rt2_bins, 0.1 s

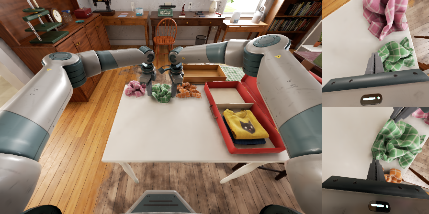R 723 -82 53, 1 0 -100, 98 20 1, 1. L 729 72 54, 1 0 -100, 95 -31 1, 2. Base. Head 0 48. Camera 137 0 588, 66 0 -75, 0 -100 0

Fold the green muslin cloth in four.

0 122 127 138 128 128 124 255 121 130 139 128 127 135 251 128 128 128 128 128
